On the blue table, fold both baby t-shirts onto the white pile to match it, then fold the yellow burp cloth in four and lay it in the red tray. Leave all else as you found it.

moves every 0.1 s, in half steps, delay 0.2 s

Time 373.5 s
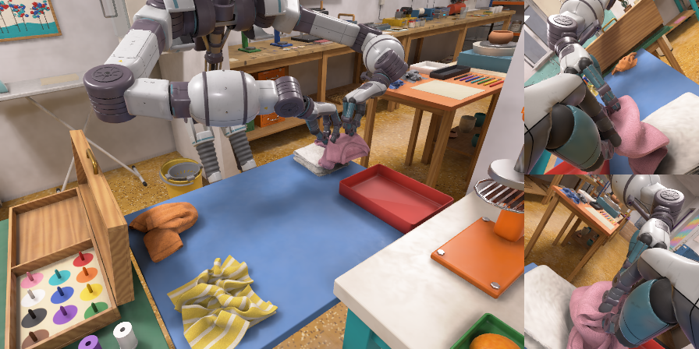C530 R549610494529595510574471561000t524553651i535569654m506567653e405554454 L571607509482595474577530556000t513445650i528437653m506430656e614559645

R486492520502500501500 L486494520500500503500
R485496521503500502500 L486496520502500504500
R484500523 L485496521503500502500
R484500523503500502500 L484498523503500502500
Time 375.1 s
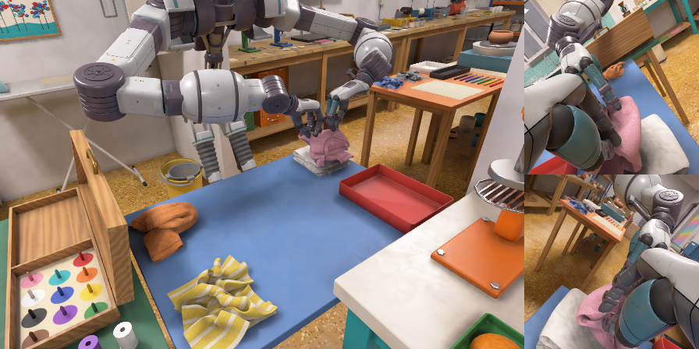C530 R538612511523596518575471559000t524553651i535569654m506567653e398553455 L559610526476595482575530558000t513445650i528437653m506430656e613554657

hold
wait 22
R502490497 L502490497
R505478493 L505478493
R507468490 L506468492
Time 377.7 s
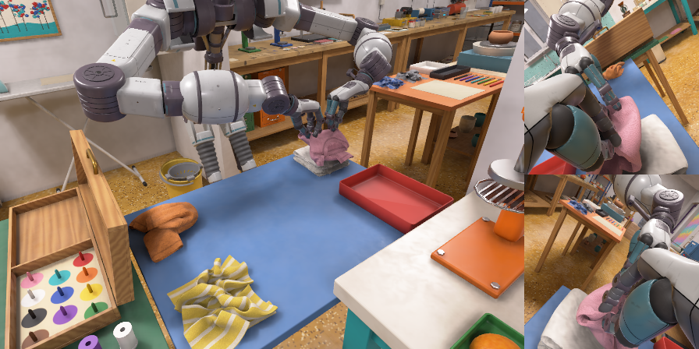C530 R538612511523596518575471559000t524553651i535569654m506567653e398553455 L559610526476595482575530558000t513445650i528437653m506430656e613554657

R507466490 L507466490
R511464488 L510464485
R513462485 L512462484
R514458480e509478494 L514460480
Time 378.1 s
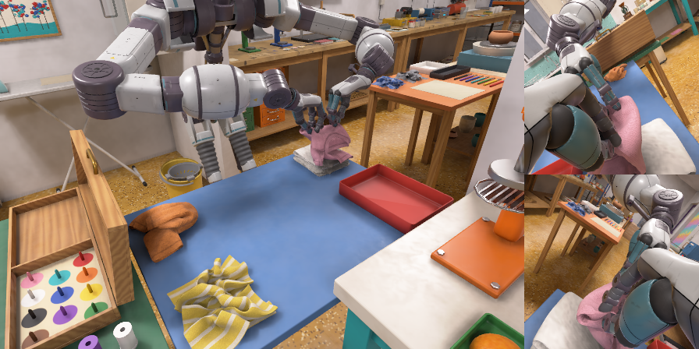C530 R539606509523596518575471559000t524553651i535569654m506567653e399551454 L560604524476595482575530558000t513445650i528437653m506430656e614553656

R515458479e510476493 L516458477
R517458475e512478494 L517458475
R520460475 L518460474
R521458473 L521460471
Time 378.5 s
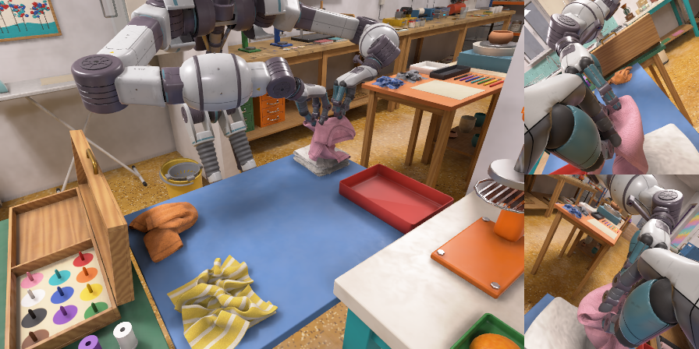C530 R542598505523596518575471559000t523553651i535569654m506567653e401546453 L563595520476595482575530558000t513445650i528437653m506430656e615552653

R521466473 L521466471
R521470471 L521470471e506494470
R522474469 L521474471
R521478471498500499500 L521480471
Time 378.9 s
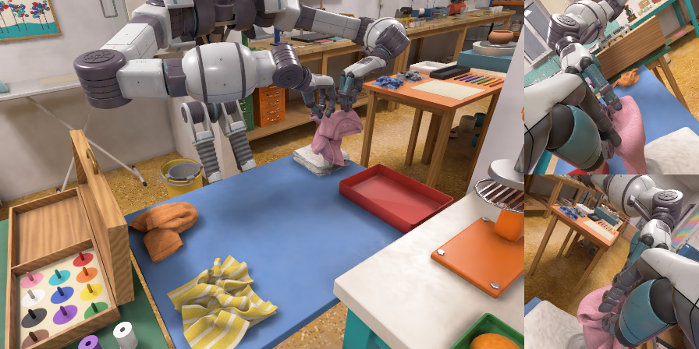C530 R546590500523596518575471559000t523553651i535569654m506567653e404544452 L568587514476595482575530558000t513445650i528437653m506430656e616552647

R520482472e517492497 L521484473
R518486474e514492498 L520486475
R515490479e513496499 L517488480
R510494490e507498500 L509494487
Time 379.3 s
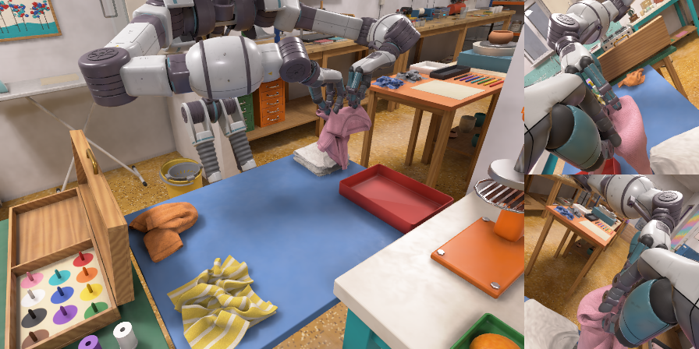C530 R551585494523596518575471559000t524553651i535569654m506567653e408542451 L572583508476595482575530558000t513445650i528437653m506430656e617551641

Re503498500
hold
hold
hold
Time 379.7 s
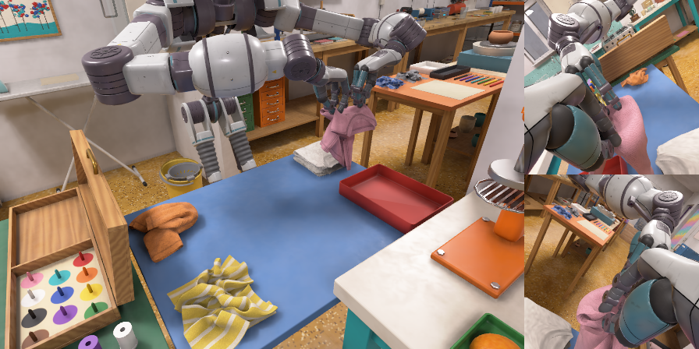C530 R553584491523596518575471559000t523553651i535569654m506567653e410541451 L574581505476595482575530558000t513445650i528437653m506430656e617551637

hold
hold
hold
hold
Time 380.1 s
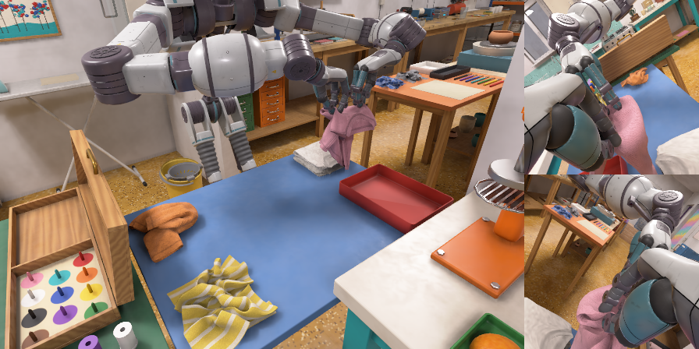C530 R553583491523596517575471559000t523553651i535569654m506567653e410541451 L574581505476595482575530558000t513445650i528437653m506430656e617552638

hold
hold
hold
hold
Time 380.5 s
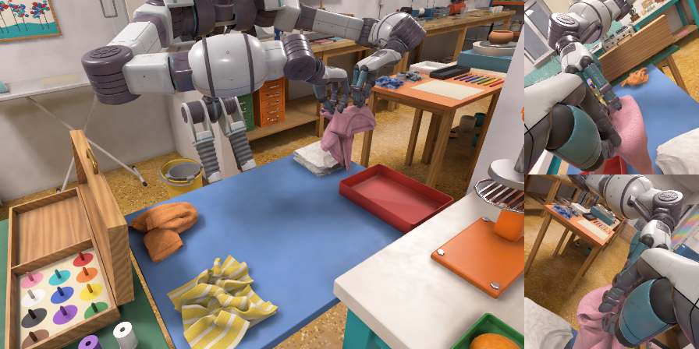C530 R553583491523596517575471559000t523553651i535569654m506567653e410541451 L574581505476595482575530558000t513445650i528437653m506430656e617552638

hold
hold
hold
hold
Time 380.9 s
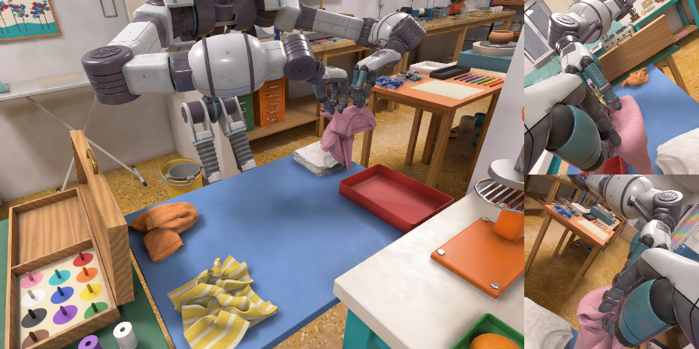C530 R553583491523596517575471559000t523553651i535569654m506567653e410541451 L574581505476595482575530558000t513445650i528437653m506430656e617552638

hold
hold
hold
hold
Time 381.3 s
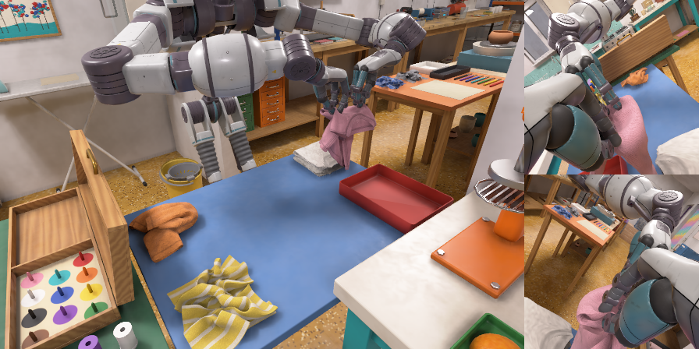C530 R553583491523596517575471559000t523553651i535569654m506567653e410541451 L574581505476595482575530558000t513445650i528437653m506430656e617552638

hold
R495494489 L494494491
R491490481 L490490483
R487488476 L487486476500502500500
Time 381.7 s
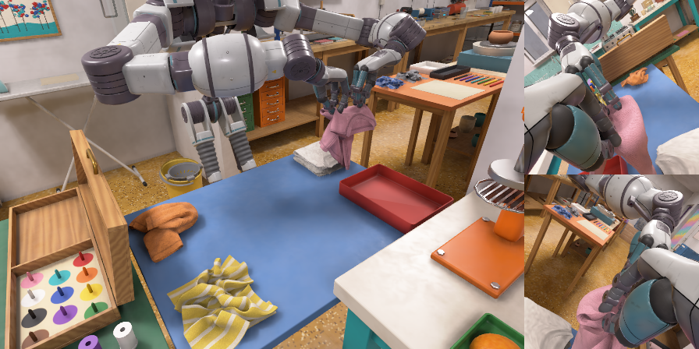C530 R553583491523596517575471559000t523553651i535569654m506567653e410541451 L574581505476595482575530558000t513445650i528437653m506430656e617552638

R484488474503500500500 L487486474
R484486471 L484486471
R483488468 L484488471
R480492469e483492500 L480492469
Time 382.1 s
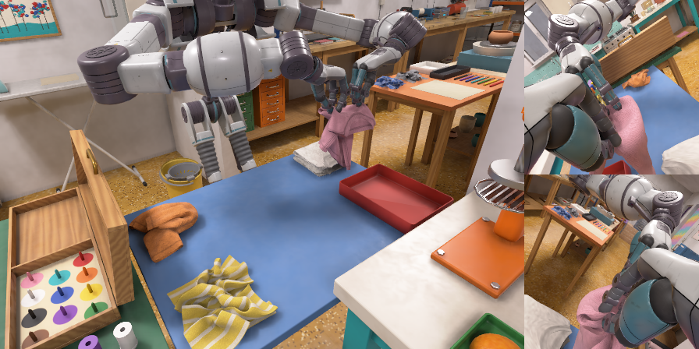C530 R551581486524595518575470559000t523553651i535569654m506567653e407541451 L572578500476595482576530558000t513445650i528437653m506430656e617552632

R479496468e480492501 L479494468
R475498465 L475496465
R471500465 L473500466e498500464
R471500465 L469502464
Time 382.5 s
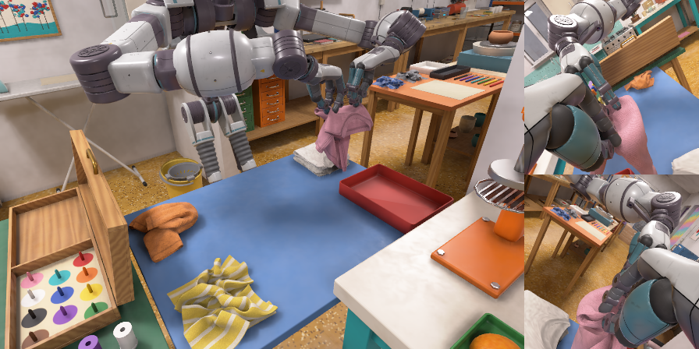C530 R546579480524595518575470559000t523553651i535569654m506567653e403540452 L568576494476595482576530558000t513445650i528437653m506430656e617553625

R469500464 L468500463
R466502461 L466502461
R464500460e470496504 L466502461
R464500460e470494504 L464500460
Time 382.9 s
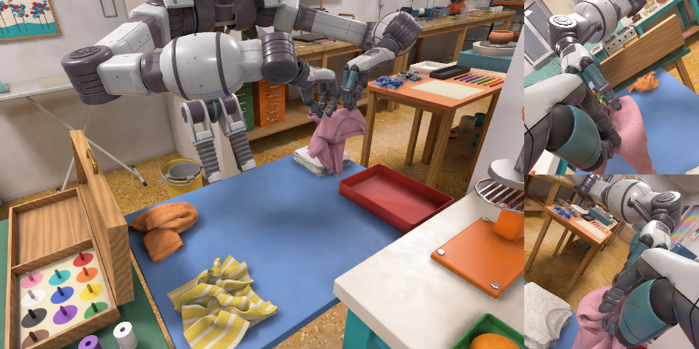C530 R540579472524595518575470559000t523553651i535569654m506567653e397541452 L561576486476595482576530558000t513445650i528437653m506430656e616554616

R466502459e475498504 L464500460
R466502459e478500504 L466502459
R467502457e478500504 L467504457
R472504453e483500503 L469506454497498500500
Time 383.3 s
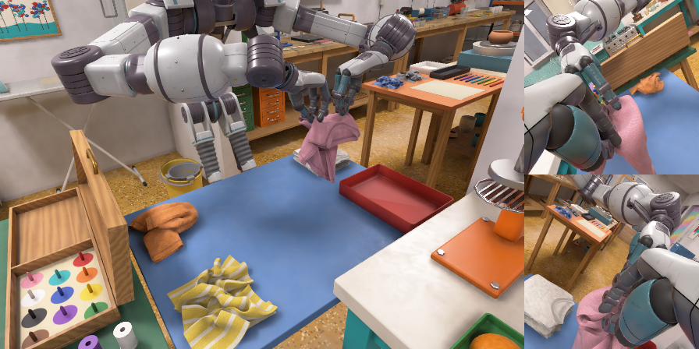C530 R533580463524595519575470558000t523553651i535569654m506567653e391541453 L554577478476595482576530558000t513445650i528437653m506430656e614555606

R473506449498500499500e485502504 L473504449
R475508446e490502503 L475508446497500498500
R476512444496500499500e493502503 L476512444
R479516443e496504502 L478516445497500498500
